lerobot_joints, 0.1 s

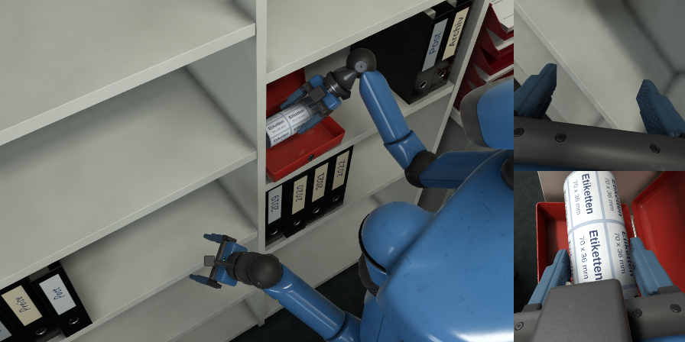R joints -10 39 97 47 -103 -67, 622 38 1018, 20 75 -63, 94 4 34, 70. L joints 32 -11 136 9 -70 -163, 463 418 879, 76 31 -56, 57 -74 36, 94. Torso joints 552. Camera -242 708 2214, 51 -33 -79, -55 -84 -1
{"right_j1.pos": -9.8, "right_j2.pos": 39.1, "right_j3.pos": 96.8, "right_j4.pos": 46.5, "right_j5.pos": -103.1, "right_j6.pos": -66.9, "right_grip.pos": 75, "left_j1.pos": 32.2, "left_j2.pos": -10.7, "left_j3.pos": 136.0, "left_j4.pos": 8.7, "left_j5.pos": -70.2, "left_j6.pos": -162.7, "left_grip.pos": 100, "t1.pos": 551.5}

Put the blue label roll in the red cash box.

{"right_j1.pos": -9.8, "right_j2.pos": 38.3, "right_j3.pos": 96.6, "right_j4.pos": 46.5, "right_j5.pos": -102.3, "right_j6.pos": -67.7, "right_grip.pos": 64, "left_j1.pos": 32.2, "left_j2.pos": -10.7, "left_j3.pos": 136.1, "left_j4.pos": 8.8, "left_j5.pos": -70.2, "left_j6.pos": -162.8, "left_grip.pos": 100, "t1.pos": 551.7}
